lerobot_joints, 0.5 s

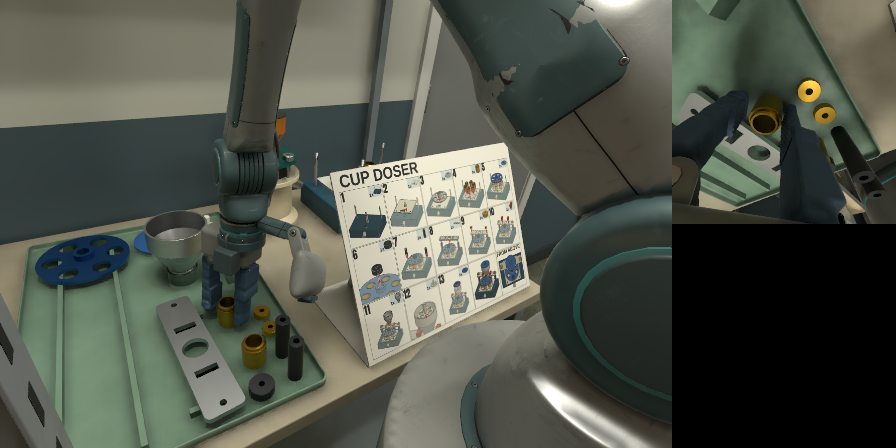R joints -13 43 120 20 19 -129, 455 128 31, -6 10 -99, -84 -54 0, 44. Torso joints 255. Base. Camera 1 275 483, 70 -50 -50, -54 -84 8
{"j1.pos": -13.2, "j2.pos": 43.5, "j3.pos": 120.4, "j4.pos": 20.1, "j5.pos": 19.2, "j6.pos": -128.8, "grip.pos": 49, "t1.pos": 255.0, "forward.pos": 0.0, "left.pos": 0.0, "turn_left.pos": 0.0}

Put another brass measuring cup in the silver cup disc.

{"j1.pos": -13.3, "j2.pos": 43.6, "j3.pos": 120.3, "j4.pos": 20.0, "j5.pos": 19.3, "j6.pos": -128.5, "grip.pos": 4, "t1.pos": 255.0, "forward.pos": 0.2, "left.pos": -0.1, "turn_left.pos": 0.0}
